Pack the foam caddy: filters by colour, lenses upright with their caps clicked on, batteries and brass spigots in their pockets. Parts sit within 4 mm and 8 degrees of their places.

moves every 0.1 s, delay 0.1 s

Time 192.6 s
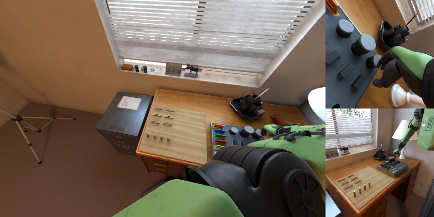C552 R665670331534593485507514599036t515522625i523572626m507572625r490541566e615568279 E472552

R490486548506490489500t500506499i500497499m500497499r500500499
R479490545506490491500t500502500i500497500m500497500r500499500
R471493543506490494500t500504499i500497500m500498500
R464495539506491497500t500499500m500499500
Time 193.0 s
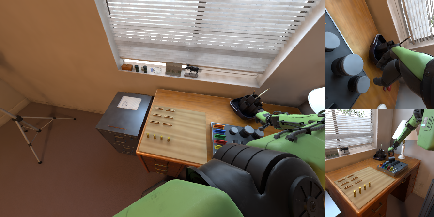C552 R658665351547588499493505600029t515525624i523569625m507569625r490540566e614568284 E472552

R460497535505491499500t500499500
R457498531505491500500
R455499527505492502500
R453499523505492504500
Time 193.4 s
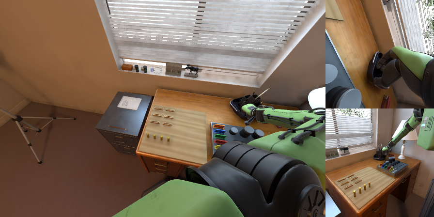C552 R639664365547588512481497598029t515525624i523569625m507569625r490540566e613570286 E472552

R452499521505492504500
R450499518505492505500
R449500514505493506500
R448500511505493506500
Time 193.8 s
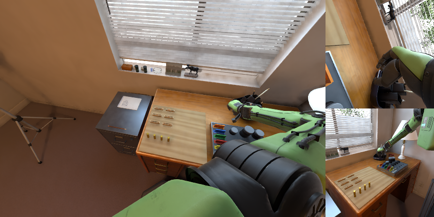C552 R620664373540589521471490595029t515525624i523569625m507569625r490540566e612573285 E472552

R452500509504494506500
R470500505503496504500
R489500502
R499500500500500501500
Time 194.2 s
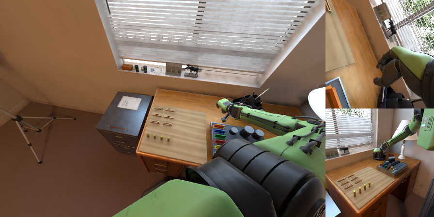C552 R604664376532590528466483592029t515525624i523569625m507569625r490540566e611579284 E472552

hold
hold
R478501501502498503500
R456501502503496506500
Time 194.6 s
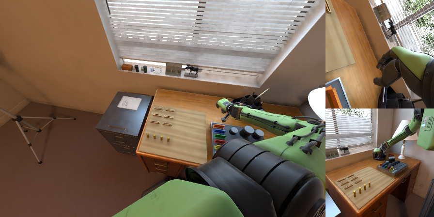C552 R603664376531591528466483592029t515525624i523569625m507569625r490540566e611579284 E472552

R447500501504495508500
R447500500504495508500
R447501498504496508500
R447501496503497509500
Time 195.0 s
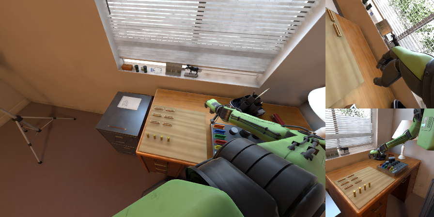C552 R577664376517592536462472588029t515525624i523569625m507569625r490540566e606592279 E472552

R448502494503498509500
R447502493502498508500
R448502491502499508500
R448502490501500508500
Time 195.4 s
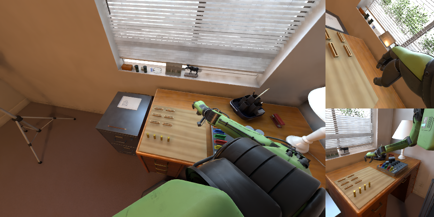C552 R554665373505592540464465586029t515525624i523569625m507569625r490540566e598606274 E472552

R448503489500500507500
R448503489499500506500
R448504487498500506500
R449505485497500505500
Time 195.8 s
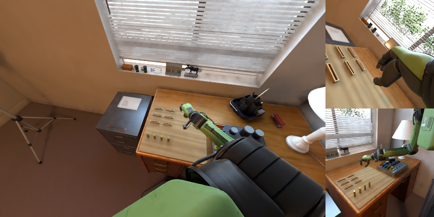C552 R531667369496592539468462587029t515525624i523569625m507569625r490540566e582621268 E472552

R449506483495500503500
R450506482494499502500
R451507479492498501500
R451509476490497499500
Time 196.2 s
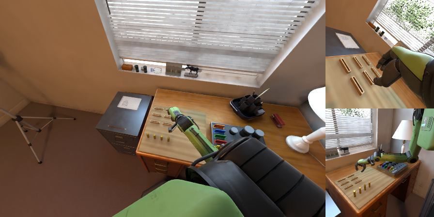C552 R510669361493595530468469590029t515525624i523569625m507569625r490540566e562632263 E472552

R453510472489495498500
R456511470489493497500
R461514466487492496500
R466515465487492496500
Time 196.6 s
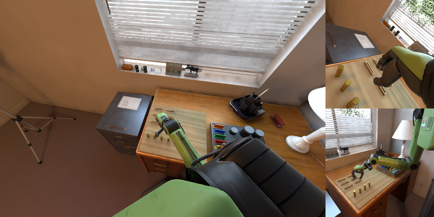C552 R492675347496599513458487590029t515525624i523569625m507569625r490540566e543636257 E472552

R478515470489493496500
R489514477491495497500
R496509487495498498500
hold
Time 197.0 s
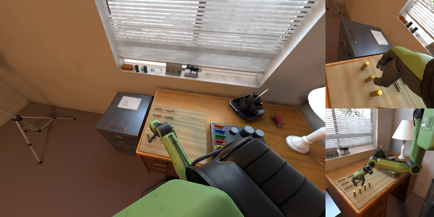C552 R486680337500600500451500587029t515525624i523569625m507569625r490540566e535636253 E472552

hold
hold
R500509499
R500518498t500504500i501496500m500496500
R500518498i501495500
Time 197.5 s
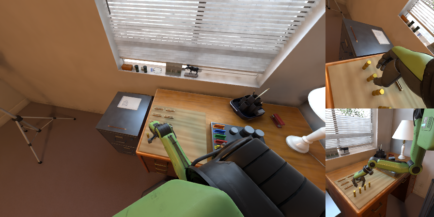C552 R486683337500600500451500587029t515525624i523568625m507569625r490540566e536636253 E472552

R500512500500500500500t500505500i500495500m500496500
R500507500t500504500i500495500m500495500
Rt500504500i500495500
Rt500504500i500495500m500495500
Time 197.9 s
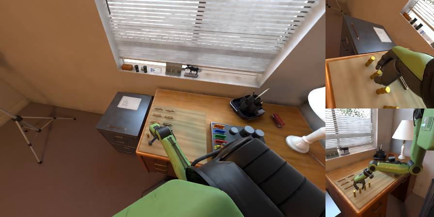C552 R486688336500600500451500587016t515531624i524562626m507563625r490540566e535636253 E472552

Rt500504500i500494500m500495500
Rt500504500i500494500m500495500
Rt500501500i499498500m499500500
Rt500507498i499498499m499498499r500501499
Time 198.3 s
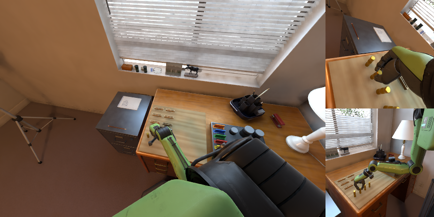C552 R486687336500600500451500587010t515533625i524556626m507558626r490540566e535636253 E472552

Rt501512496i498496498m499496498r500500497
R500499500t502515495i499493497m500494497
R500493500t502513496r500500497
R501484500501501501500t502513496i498491497m500492497r500500497
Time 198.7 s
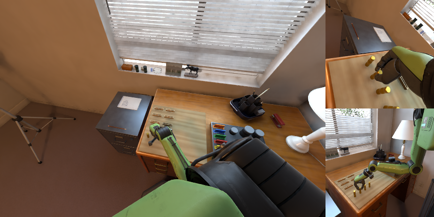C552 R486687336500600500451500587007t515535624i524557626m506559625r490540563e535636253 E472552

R506471500503502502500i498492497r500500497
R513462498504504503500r500500497
R525463497504508503500
R536471496503511503500m500493497r500501497
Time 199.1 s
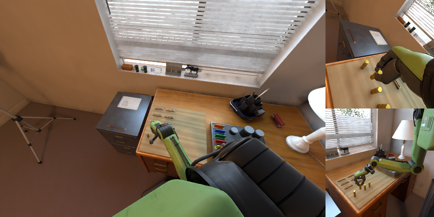C552 R490674336497600504456495590007t515535624i524556625m506558625r490540559e542636250 E472552

R544483495501513502500
R548494496499514501500
R549504496498514501500r500501499
R548512496497514500500
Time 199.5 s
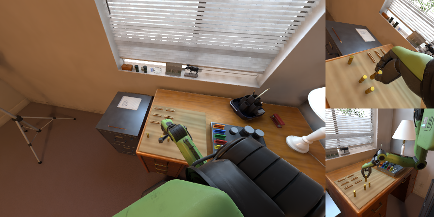C552 R509668334495600506475493596007t515535624i524556625m506558625r490541557e564631249 E472552

R546519497496514500500
R542525497495513500500r500502499
R530526498495510500500
R518523500496507499500
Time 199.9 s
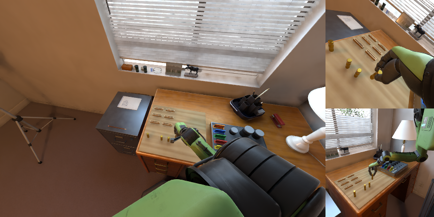C552 R527678332495600501494499600007t515535624i524556625m506558625r490543556e578625249 E472552

R509513500
hold
hold
hold
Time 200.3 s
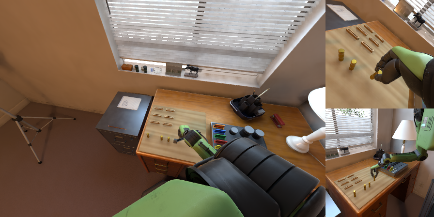C552 R531682332496600498498502600007t515535624i524556625m506558625r490544556e578625250 E472552

B500500495
R499500501 B500500481
R500500500 B500500463
B500500449
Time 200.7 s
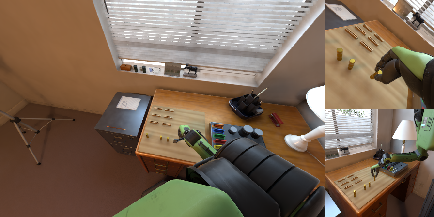C552 R531682332496600498498502600007t515535624i524556625m506558625r490544556e579625248 E472552

B500500444
B500500448
B500500461
B500500480
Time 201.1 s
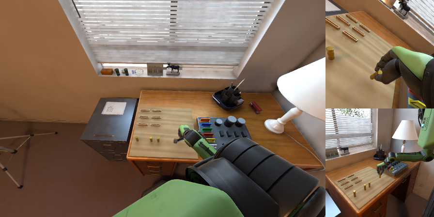C552 R531682332496600498498502600007t515535624i524556625m506558625r490544556e578625249 E472552

hold
hold
hold
hold
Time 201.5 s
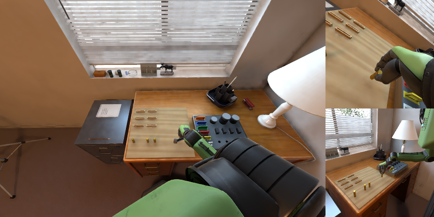C552 R531682332496600498498502600007t515535624i524556625m506558625r490544556e578625250 E472552

hold
R507486499501501500500
R517472498503503499500
R532470497502507498500
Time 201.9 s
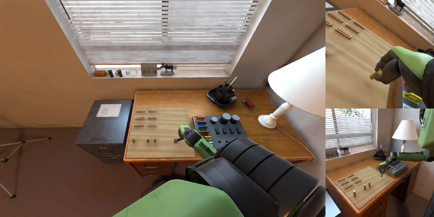C552 R533678332496600500499500600007t515535624i524556625m506558625r490544556e585621251 E472552

R544474496501511497500
R550480496500514495500
R552485496499516494500t501514495m499493496
R551490496499517493500
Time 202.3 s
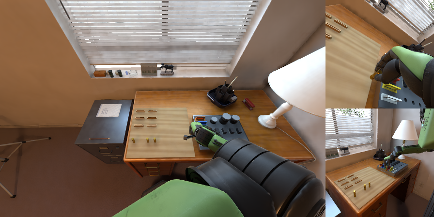C552 R552668331502600501517499599007t515535624i524556625m506558625r490544556e605600261 E472552

R552494496500518493500
R552499495501518494500
R553502495502518494500
R553508495503518496500
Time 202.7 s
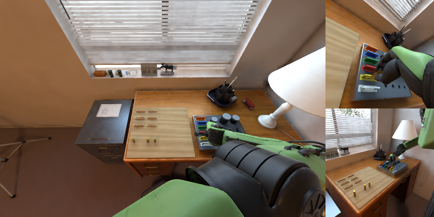C552 R575666329511599500541495591007t515535624i524556625m506558625r490544556e614580272 E472552

R550513495503517499500
R541519495502513503500
R529522496501509506500
R516517497500505505500
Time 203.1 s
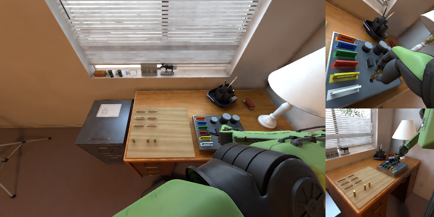C552 R595673327510600502560493580007t515535624i524556625m506558625r490544556e615575273 E472552

R505509499500502503500
hold
R499501500
hold
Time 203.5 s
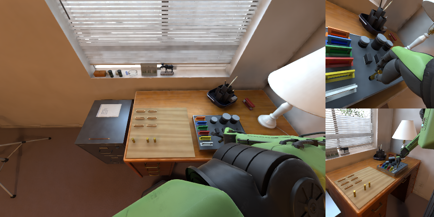C552 R597677327506600502563495578007t515535624i524556625m506558625r490544556e615577271 E472552

hold
hold
R500500499501501501500
R500501499501502503500
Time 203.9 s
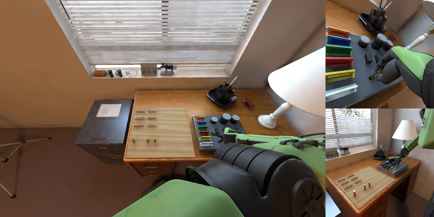C552 R597677327506600501563495578007t515535624i524556625m506558625r490544556e615577271 E472552

R500502499t500513496
R501504499
R500505500500500501500
R499505500
